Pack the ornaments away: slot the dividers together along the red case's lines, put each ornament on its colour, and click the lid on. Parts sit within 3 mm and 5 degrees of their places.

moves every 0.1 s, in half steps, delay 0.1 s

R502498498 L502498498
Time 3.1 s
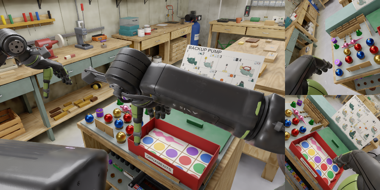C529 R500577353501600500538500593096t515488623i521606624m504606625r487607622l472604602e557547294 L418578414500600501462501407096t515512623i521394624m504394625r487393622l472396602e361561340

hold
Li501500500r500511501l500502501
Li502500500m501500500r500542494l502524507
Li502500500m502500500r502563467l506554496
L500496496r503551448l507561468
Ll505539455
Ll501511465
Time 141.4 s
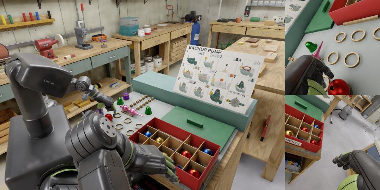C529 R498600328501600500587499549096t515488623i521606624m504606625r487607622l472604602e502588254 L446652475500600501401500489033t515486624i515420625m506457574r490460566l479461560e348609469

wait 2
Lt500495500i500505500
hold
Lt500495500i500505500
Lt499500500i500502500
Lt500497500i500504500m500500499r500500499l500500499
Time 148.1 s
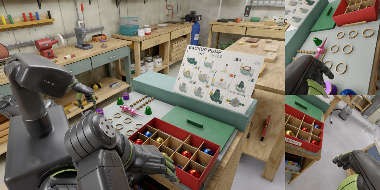C529 R498600328501600500587499549096t515488623i521606624m504606625r487607622l472604602e502588254 L419638475501600494401501488030t515484624i515422625m506456574r490460566l479461560e334620450

L500526502
hold
hold
hold
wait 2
L504498500
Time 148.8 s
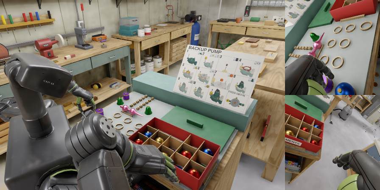C529 R498600328501600500587499549096t515488623i521606624m504606625r487607622l472604602e502588254 L418644475501600494401500488030t515484624i515422625m506456574r490460566l479461560e332622446

hold
L504500500
hold
hold
L502520500t500502500i500498500
L500538500
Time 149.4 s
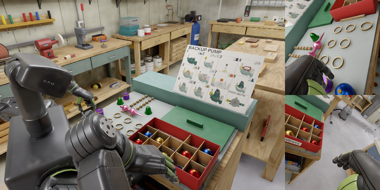C529 R498600328501600500587499549096t515488623i521606624m504606625r487607622l472604602e502588254 L419644475501600495401500488030t515484624i515422625m506456574r490460566l479461560e333622446

L500542500498500500500i500498500
L502532500e498510490
L502518500
hold
hold
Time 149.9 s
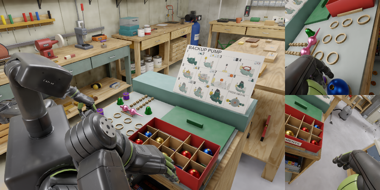C529 R498600328501600500587499549096t515488623i521606624m504606625r487607622l472604602e502588254 L418652475500600494401500488033t515486624i515420625m506456574r490460566l479461560e331623444

hold
Lt500495500i500505500
hold
Lt500495500i500505500
Lt500496500i500505500
Lt500497500l500500499
Lt500495499i500506499m500500497r500500497l501500497
L502484502i501505499
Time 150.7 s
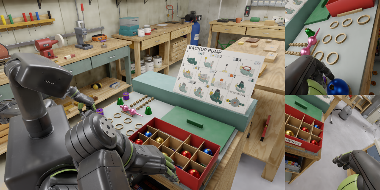C529 R498600328501600500587499549096t515488623i521606624m504606625r487607622l472604602e502588254 L418652475500600494401500488027t515482624i515425626m506456574r490460566l479461560e331623443

L502456502t500493499i501507499m500500497r500500497
L504428500m500500497r500500497l500500498
L510408496m500500497l500500498e519484542
L532412485m500500497r500499498l500499498e529480559
L561436467500500502500e537470569
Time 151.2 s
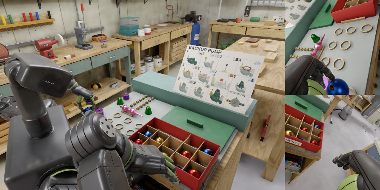C529 R498600328501600500587499549096t515488623i521606624m504606625r487607622l472604602e502588254 L419638475501600494401500488026t515482624i515425625m506456569r490460561l479461556e334621449

L583462456e546462575
L593482450m500500499r500499498l500499499e558462577
L595494448
L595498446
L593498444500498500500
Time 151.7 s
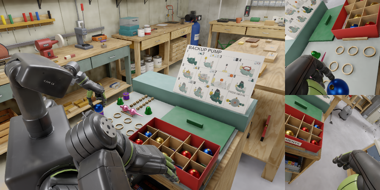C529 R499600328501600500587500549096t515488623i521606624m504606625r487607622l472604602e502588254 L440629464500600494401500489026t515482624i515425625m506456567r490459559l478459554e348611469

L591500442
L589500440
L589500438
L587498436e631464539
L585498434e638462523
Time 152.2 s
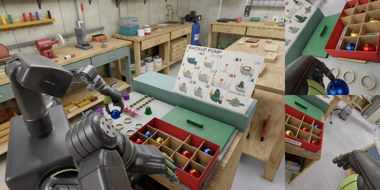C529 R499600328501600500587499549096t515488623i521606624m504606625r487607622l472604602e502588254 L465629447500600493401500488026t515482624i515425625m506456567r490459559l478459554e378601487

L582498430e636464511
L580500430e632466497
L580500428
L580500428
L578500426
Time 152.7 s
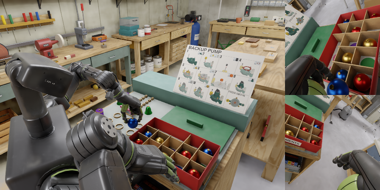C529 R499600328501600500587500549096t515488623i521606624m504606625r487607622l472604602e502588254 L488629428500600492401500489026t515482624i515425625m506456567r490459559l478459554e414591488

L576498428
L578498426e605480446
L578498428e595480440
L576498426
L576498426
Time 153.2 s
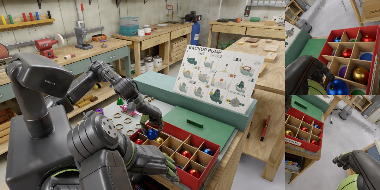C529 R499600328501600500587500549096t515488623i521606624m504606625r487607622l472604602e502588254 L509629408500600492401499489026t515482624i515425625m506456567r490459559l478459554e445586475

L576504428
L576510428500500496500
L561530441e555512437
L539562465t501493499e537528461
L518576486e520538484
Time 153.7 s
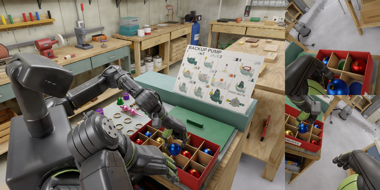C529 R499600328501600500587500549096t515488623i521606624m504606625r487607622l472604602e503588254 L529632388501600492401500489026t515482624i515425625m506456567r490459559l478459554e464587456

L504572498
L498546502
L496520502
hold
hold
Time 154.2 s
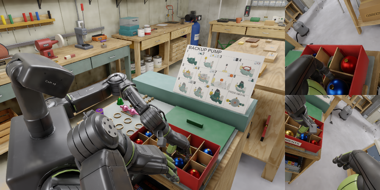C529 R499600328501600500587500549096t515488623i521606624m504606625r487607622l472604602e503587254 L532647386501600491401500489026t515482624i515425625m506456567r490459559l478459554e467595454

hold
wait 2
L494498502
hold
L496496502
hold
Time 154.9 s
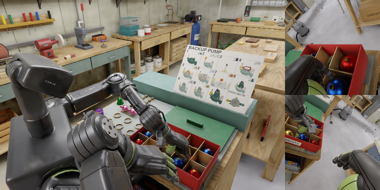C529 R499600328501600500587500549096t515488623i521606624m504606625r487607622l472604602e503588254 L531647386501600492401500489026t515482624i515425625m506456567r490459559l478459554e467595455

hold
L498496498
L500496498498502500500
L500496498
hold
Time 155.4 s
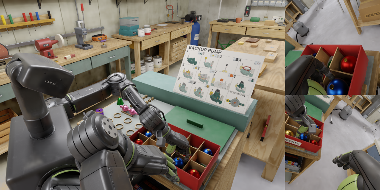C529 R499600328501600500587500549096t515488623i521606624m504606625r487607622l472604602e503588254 L531647386501600491401500489026t515482624i515425625m506456567r490459559l478459554e467595455

hold
hold
Lt501497500i500503500
Lt500499500i500501500
Lt500502500i500498500
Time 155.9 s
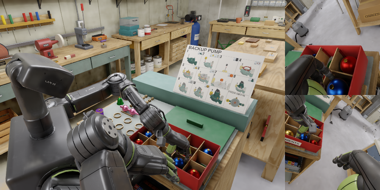C529 R499600328501600500587500549096t515488623i521606624m504606625r487607622l472604602e503588254 L532647386501600491401500490027t515482624i515425626m506456567r490459559l478459554e467595455

Lt500502500
hold
Li500499500m500500502r500500502l500500501
L496480502m500500505r500501504l500500502
L496452502m500500506r500501504l500500503
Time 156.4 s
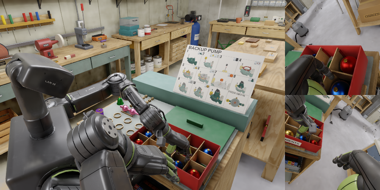C529 R499600328501600500587500549096t515488623i521606624m504606625r487607622l472604602e503588254 L531647386501600491401500490030t515484624i515423626m506456568r490459560l478459554e467595455

L482434516m500500505r500501505l500500502
L457434541502498500500r500500502l500500502
L437450563r500500502e445466557
L424470576502500500500m500500501r500500501l501502503
L420488580
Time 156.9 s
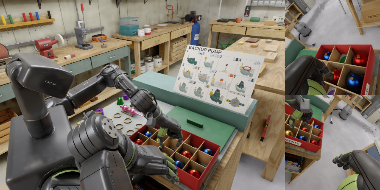C529 R499600328501600500587500549096t515488623i521606624m504606625r487607622l472604602e503587254 L522632396502600492401501489030t515484624i515423626m506457574r490460565l478459557e460587462

L418496580502500500500r500500501
L418498578
L420498578502500502500
L420500580502500502500e391508554
L418500580
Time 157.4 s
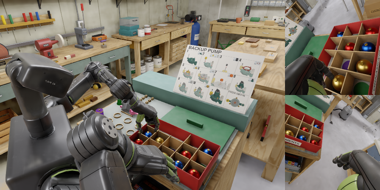C529 R499600328501600500587500549096t515488623i521606624m504606625r487607622l472604602e502588254 L501631417502600494401502489030t515484624i515423626m506457574r490460566l479461560e436589481

L418498580502500500500
L420498578
L420498578502502502500
L420500580502502502500
L422500578502500500500
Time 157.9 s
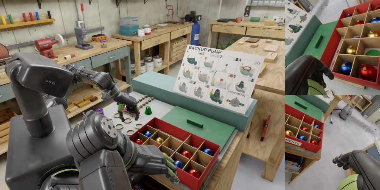C529 R499600328501600500587500549096t515488623i521606624m504606625r487607622l472604602e502588254 L479631439502600496401502489030t515484624i515423626m506457574r490460566l479461560e402595490

L424500578
L424498580502500500500
L422498580
L422498580502500500500
L424498580e409534440
